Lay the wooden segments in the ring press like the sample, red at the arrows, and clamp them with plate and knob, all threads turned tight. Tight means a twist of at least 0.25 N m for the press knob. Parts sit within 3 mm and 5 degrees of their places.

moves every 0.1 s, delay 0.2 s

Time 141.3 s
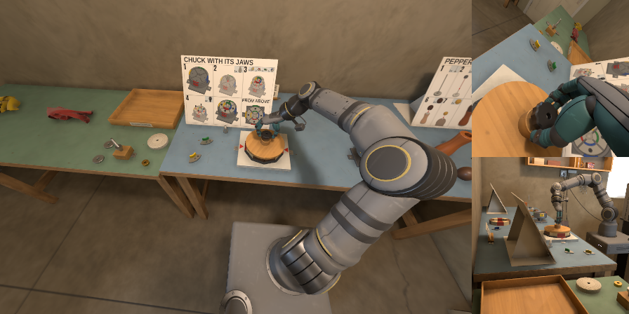C554 R531620365499600500404499529042t512511604i518565605m503566605e566556284

Rt501493500
Rt501497500
hold
hold
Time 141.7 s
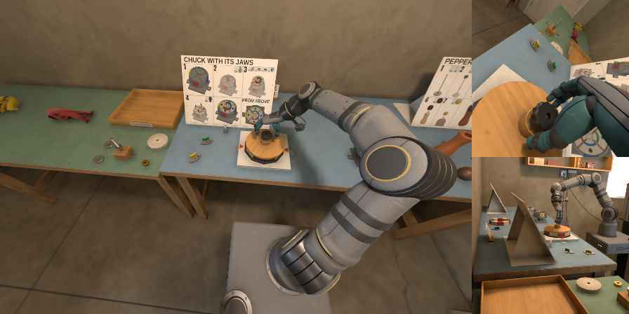C554 R531620365499600500404499529060t513503604i518575605m503575605e566556284

R497499500t500501500
R488499500
R481499498
R478500494500499500500
R478500492500498500500
R477500495
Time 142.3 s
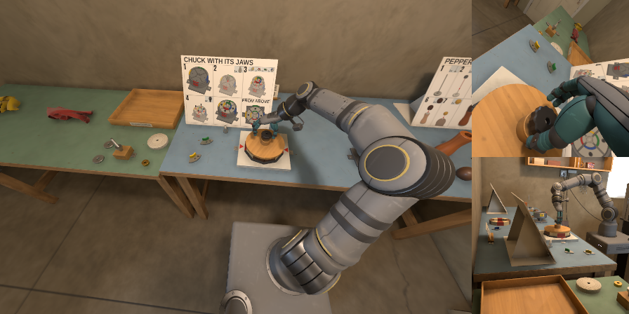C554 R528620365499600500404499529062t512501604i518575605m503575605e564556284

R477500501500497500500t500508501
R479500509500497500500t498509501
R485500516500496500500t495511501
R493500522t492511500
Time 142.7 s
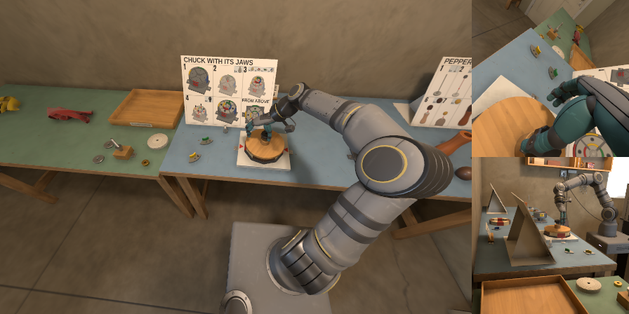C554 R521620363499600500404500527066t518497604i518575605m503575605e562555286

R502501524500496500500
R510501523
R517502518500496500500t488497499
R522502510t489493500
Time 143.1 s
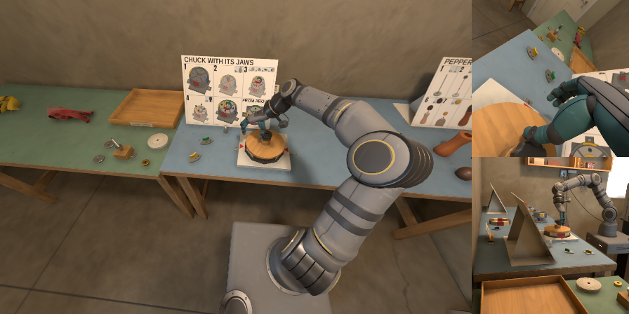C554 R518620369500600500403500524050t518513604i518575605m503575605e564559292

R523502501500497500500t492489500
R522501493500497500500t497487500
R517500485500497500500t501488500
R511500479500497500500t504490500
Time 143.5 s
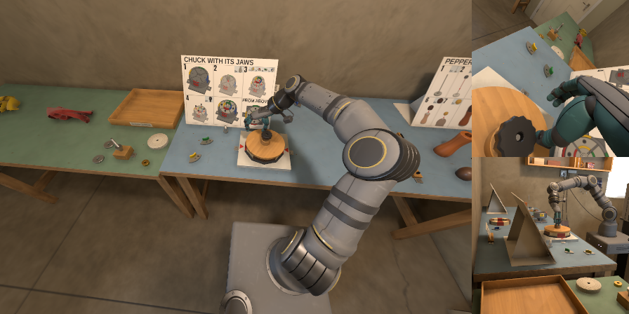C554 R524620371500600499402500521052t505511604i518575605m503575605e565561293

R503500476500497500500t506492500
R495500476500497500500t509496500
R488500480500497500500t511500501
R482500486500497500500t511503501
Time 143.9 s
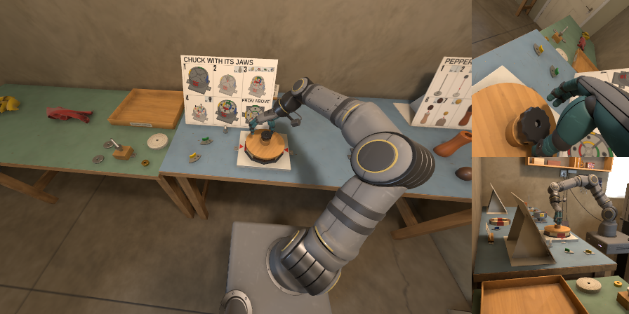C554 R527620366500600500402500517065t503498603i518575605m503575605e566558288

R478500494500497500500t509506501
R478500503500497500500t504509501
R482500511500497500500t500509500
R487500518500497500500t497509500
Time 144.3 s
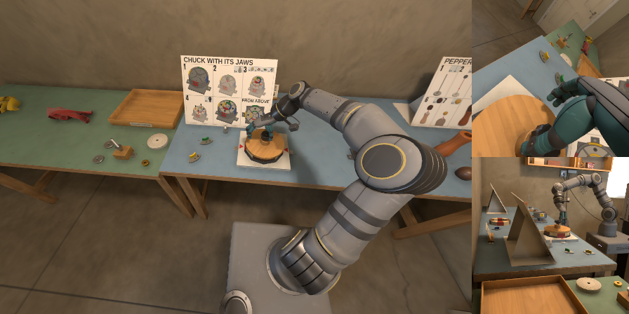C554 R522620362500600500401500515066t518496604i518575605m503575605e564557287

R495500522500497500500t496508500
R504501524500497500500t493505501
R512501522500496500500t489500501
R519502516t487495501
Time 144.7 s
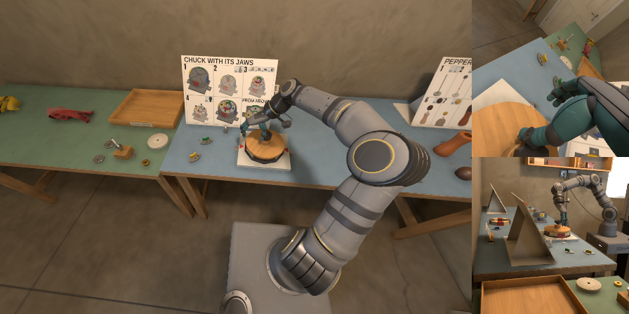C554 R518620366500600500401500512053t526509604i518575605m503575605e564560293

R523502508500496500500t487489500
R525502498t488485500
R523502490500497500500t493482499
R517501482500497500500t498483499
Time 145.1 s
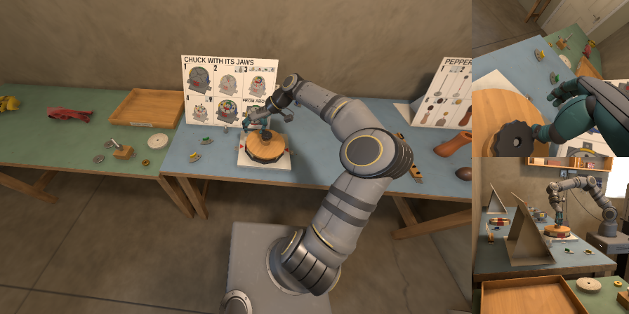C554 R522620371500600500400500508046t510516604i518575605m503575605e566563296

R509501478500497500500t503488499
R500500476500497501500t506493500
R493500478500497500500t507498501
R486500483500497500500t508502501
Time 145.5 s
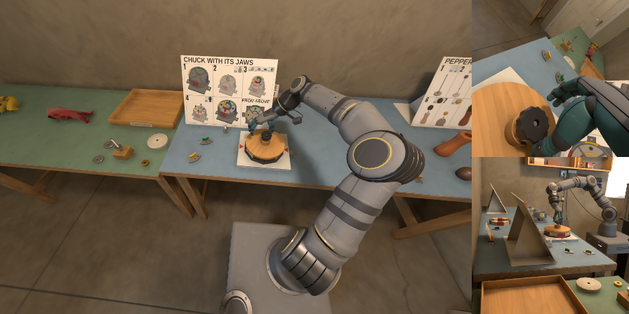C554 R527621366500600500400500505066t504497603i518575605m503575605e567560291

R481500489499497500500t508505501
R479500498500497500500t506508501
R479500506500497501500t502510501
R483500515500497500500t498510501
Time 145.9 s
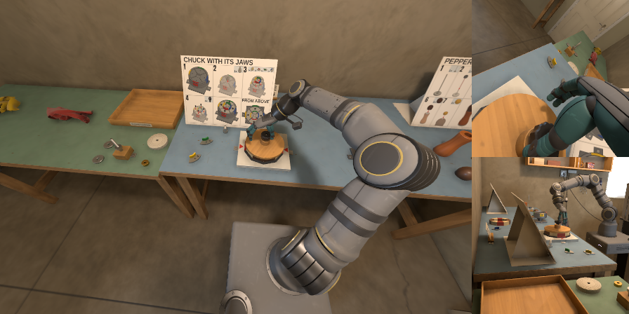C554 R523621361500600500400500502069t515494603i518575605m503575605e565558289

R489500520500497500500t495509500
R497501524500496500500t493509501
R506501524t488505500
R514502521500496500500t487498501
